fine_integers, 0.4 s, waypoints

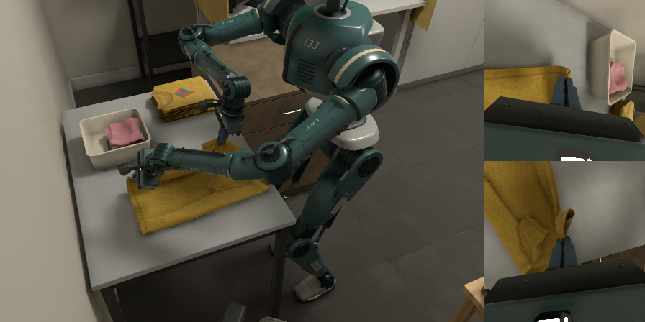R 359 -16 116, 20 -16 -97, -3 -99 15, 3. L 638 -7 65, 35 -56 -75, -24 -83 50, 4. Base. Camera 694 967 988, -28 -68 -68, -92 38 0
35931,-1594,11614,29675,-265,3103,344,63793,-685,6499,24965,-1766,5585,365,0,0,0

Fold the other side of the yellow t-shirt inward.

35761,2642,10397,29296,-250,3539,455,63876,1313,6164,23901,-2014,5254,187,3,-1,0
